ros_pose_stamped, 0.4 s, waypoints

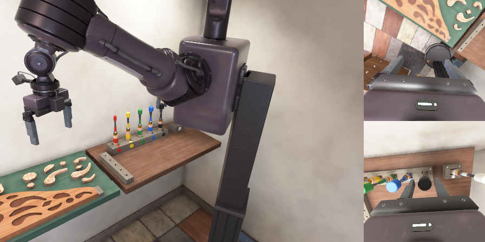R 435 -489 211, 20 -10 -97, -43 -91 1, 51. L 426 306 401, 0 0 -100, 0 -100 0, 110. Base. Camera -122 765 765, 28 -86 -43, -93 -36 9
right_pose: {position: {x: 0.4348, y: -0.4891, z: 0.2105}, orientation: {x: 0.970, y: -0.216, z: 0.109, w: 0.029}}
right_gripper: {position: 0.0511}
left_pose: {position: {x: 0.4260, y: 0.3065, z: 0.4006}, orientation: {x: -1.000, y: 0.000, z: 0.001, w: 0.000}}
left_gripper: {position: 0.1100}
base: {forward: 0.0000, left: 0.0000, turn_left: 0.000}

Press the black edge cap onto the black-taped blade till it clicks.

right_pose: {position: {x: 0.4225, y: -0.4841, z: 0.2362}, orientation: {x: 0.973, y: -0.204, z: 0.109, w: 0.027}}
left_pose: {position: {x: 0.4268, y: 0.3062, z: 0.4001}, orientation: {x: -1.000, y: 0.000, z: 0.002, w: 0.000}}
base: {forward: -0.0001, left: 0.0000, turn_left: 0.000}
